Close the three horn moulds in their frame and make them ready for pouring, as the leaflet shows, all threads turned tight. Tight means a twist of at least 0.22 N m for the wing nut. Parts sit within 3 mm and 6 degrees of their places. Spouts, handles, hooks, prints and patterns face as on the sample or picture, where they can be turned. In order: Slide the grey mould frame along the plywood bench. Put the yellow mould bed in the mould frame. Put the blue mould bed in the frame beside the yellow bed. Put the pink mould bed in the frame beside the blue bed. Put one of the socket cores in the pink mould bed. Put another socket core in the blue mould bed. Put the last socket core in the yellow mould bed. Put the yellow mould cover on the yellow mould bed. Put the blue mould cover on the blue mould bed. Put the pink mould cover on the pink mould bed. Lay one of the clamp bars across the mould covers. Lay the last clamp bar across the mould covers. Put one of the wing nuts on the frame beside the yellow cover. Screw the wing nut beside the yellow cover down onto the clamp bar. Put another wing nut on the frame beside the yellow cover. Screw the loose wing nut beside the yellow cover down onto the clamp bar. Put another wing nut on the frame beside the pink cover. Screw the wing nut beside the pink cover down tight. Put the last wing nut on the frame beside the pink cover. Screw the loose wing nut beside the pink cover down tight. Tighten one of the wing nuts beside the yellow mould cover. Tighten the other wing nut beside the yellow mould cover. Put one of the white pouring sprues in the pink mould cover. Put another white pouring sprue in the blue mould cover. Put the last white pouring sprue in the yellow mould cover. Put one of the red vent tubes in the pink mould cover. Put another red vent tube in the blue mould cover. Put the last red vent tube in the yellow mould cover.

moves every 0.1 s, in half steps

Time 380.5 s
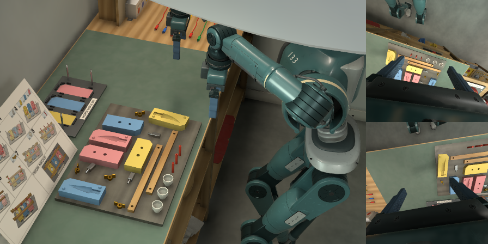C541 R509764647500600500483500401110e557721703 L532748557500600500484500401110e579699499

hold
hold
B500500502
B501500505
B501500507
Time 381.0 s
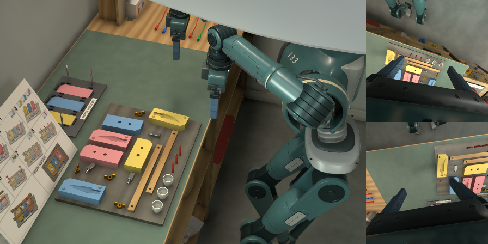C541 R508764646500600500484500401110e557721702 L532748556500600500485500401110e580699498

B501501508
B502501510
B502501512
B502500513
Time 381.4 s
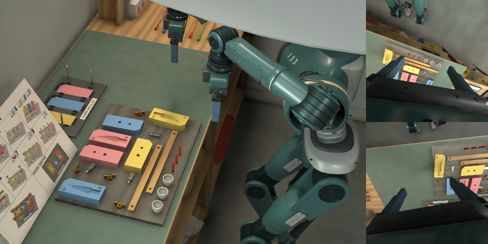C541 R506764642500600500488500401110e553721700 L533748553500600500488500401110e582699497

B502501514
B503501516
B503501517
B503501517
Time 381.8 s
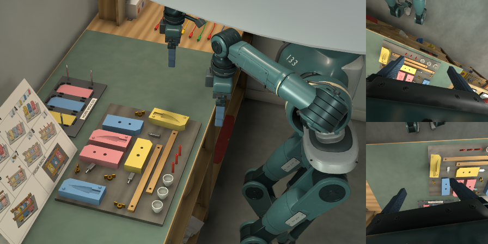C541 R503764636500600500493500400110e548721696 L534748548500600500493500400110e586699495

B503501517
B503501517
B502501516
B502501515
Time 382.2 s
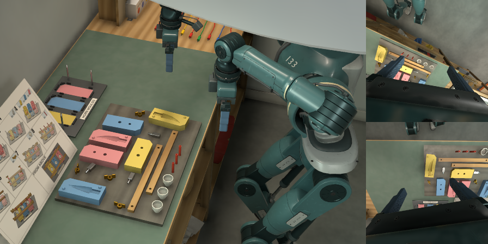C541 R501764629500600500498500400110e542721692 L536748544500600500498500400110e591699493

B502500514
B503500514
B502501512
B502501511
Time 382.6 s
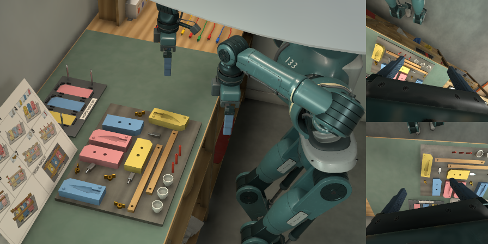C541 R499764624500600500502500400110e537721689 L538748540500600500502500400110e595699491

B501500509
B501500507
B501500504
B501500502
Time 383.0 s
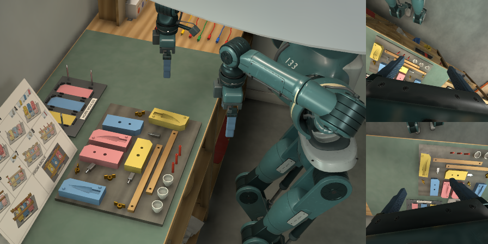C541 R498764622500600500504500400110e535721687 L539748539500600500504500400110e597699491

hold
B500501501
hold
B500500502
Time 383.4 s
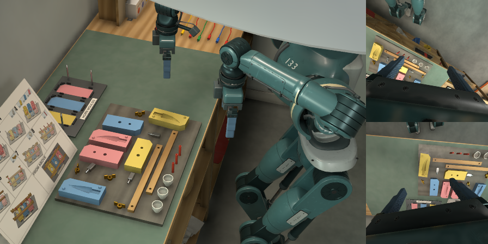C541 R498764621500600500504500400110e535721686 L539748538500600500504500400110e597699491

B500500502
B500500503
B501500504
B501500504
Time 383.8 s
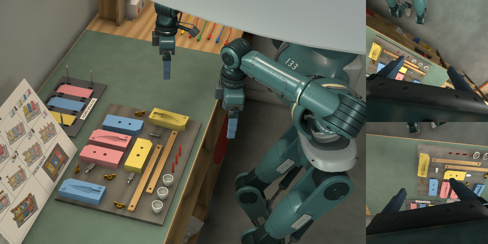C541 R498764620500600500505500400110e534721686 L539748537500600500505500400110e598699490

B501500504
B501500505
B501500506
B501501506
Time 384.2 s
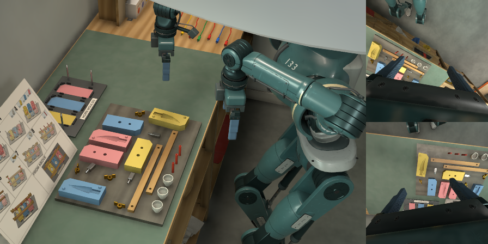C541 R497764618500600500506500400110e532721684 L540748536500600500507500400110e599699490

B501501506
B501500507
B501500507
B501500507
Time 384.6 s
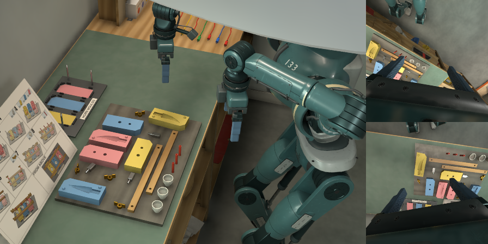C541 R497764616500600500508500400110e530721682 L541748534500600500509500400110e601699490

B501501508
B501501508
B502500508
B502500508
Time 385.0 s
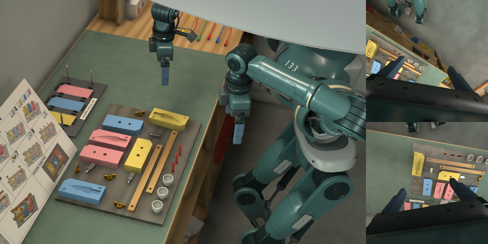C541 R496764612500600500511500401110e528721680 L542748532500600500511500401110e604699489

B501500509
B501501509
B501501509
B502501509
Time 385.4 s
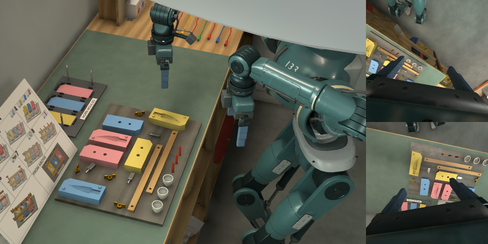C541 R495764609500600500514500401110e525721677 L544748530500600500514500401110e606699488

B502500508
B501500508
B501500509
B501501509
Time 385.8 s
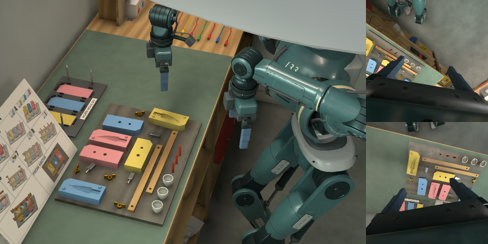C541 R495764605500600500516500401110e523721674 L546748528500600500517500401110e609699488

B502501508
B502500508
B501500508
B501500508
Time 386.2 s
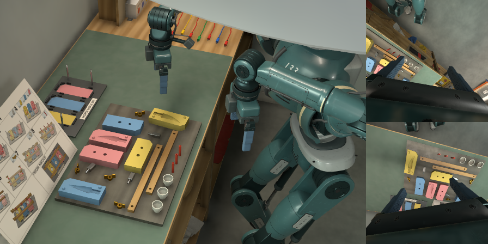C541 R494764602500600500519500402110e521721672 L547748526500600500519500402110e611699487

B501501507
B501501507
B501500506
B501500506
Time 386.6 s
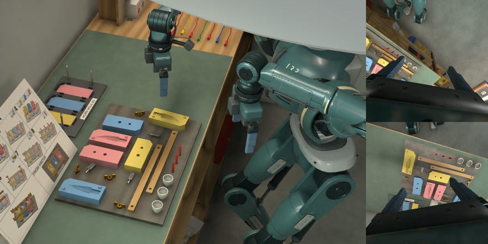C541 R494764599500600500521500402110e519721669 L548748524500600500521500402110e613699487

B501500506
B501500505
B501500505
B501501504
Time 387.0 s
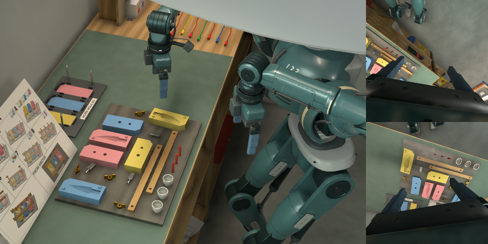C541 R493764597500600500522500403110e517721668 L549748523500600500523500403110e615699487

B500501503
B500500503
B500500503
hold
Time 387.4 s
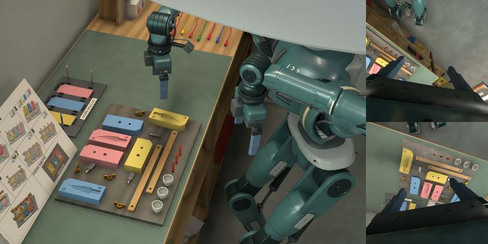C541 R493764596500600500523500403110e517721666 L550748522500600500524500403110e616699487

B501500501
hold
B501500504
B502501514
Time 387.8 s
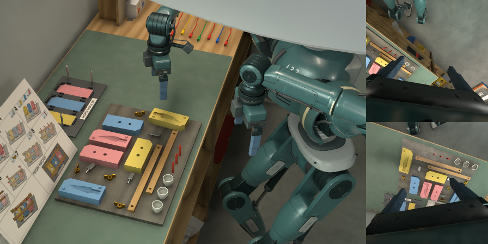C541 R493764595500600500524500403110e516721666 L550748521500600500525500403110e616699487

B505502530
B507503545
B509503557
B510504565
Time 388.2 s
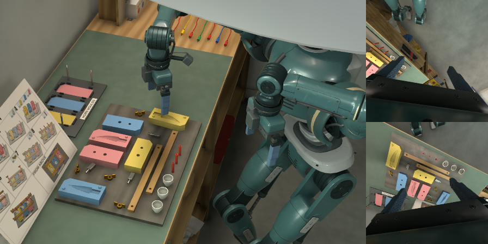C541 R493764575500600500538500408110e507721651 L560748511500600500539500408110e629699486

B511504567
B511504565
B510503559
B507503547
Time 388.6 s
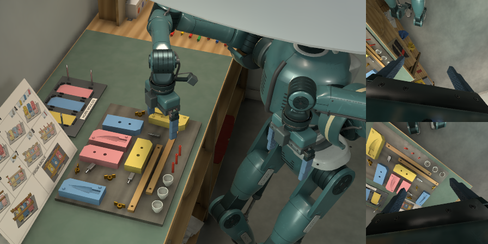C541 R497764549500600501555501417110e496721626 L575748499500600500555500417110e648699488

B505502534
B503501517
hold
hold
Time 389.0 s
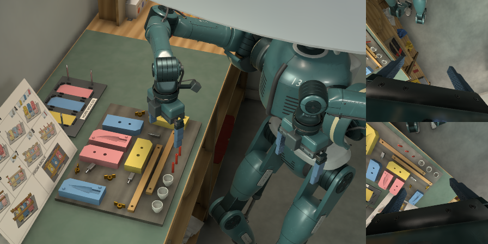C541 R499764544500600501559500419110e493721617 L579748497500600500559500419110e654699490

hold
hold
hold
hold
hold
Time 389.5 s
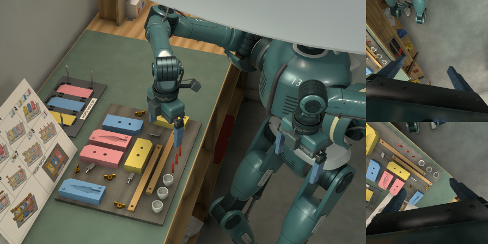C541 R499764544500600500559500419110e493721618 L579748497500600500559500419110e654699490

R500494500
R499490502
R489492513500502500500
R475500532500504500500
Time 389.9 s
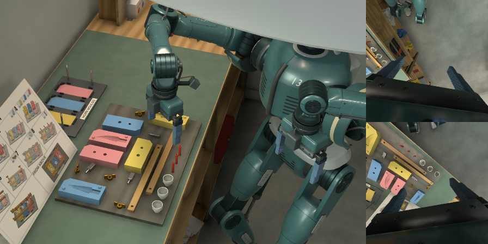C541 R497763546500600500558500418110e493721619 L579748497500600500559500419110e654699490

R456516557500510500500
R438534576500516500500
R431544585500518500500
R433546587500520500500
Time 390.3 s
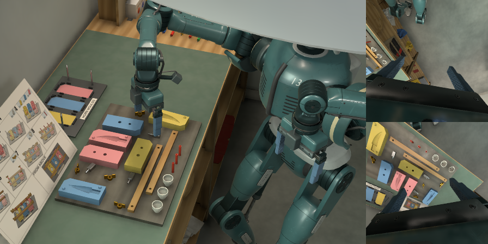C541 R484770562500600500548500412110e489726634 L579748497500600500559500419110e654699490

R433546587500522500500e493528582
R431546586500522500500e500524580
R433546585500522500500e504524571
R433546585502524501500
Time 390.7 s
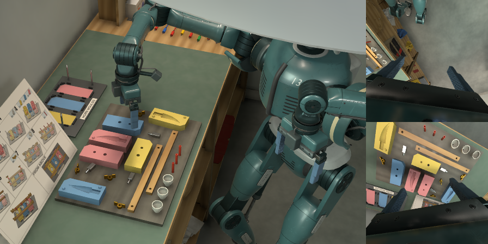C541 R469781582500600500532500405110e489732652 L579748497500600500559500419110e654699490

R433546585502526501500
R431546585500526500500
R431546586500526500500
R433546587500526500500
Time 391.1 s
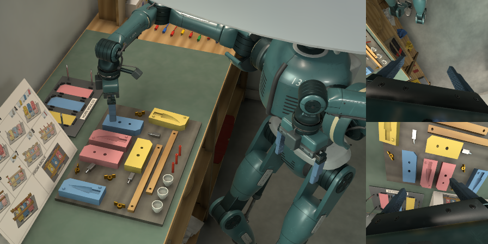C541 R454791601500600500512500401110e491738665 L579748497500600500559500419110e654699490

R433546585502526501500
R431544585501526503500
R431546586499524502500e511512525
R433546587500522500500e504510512
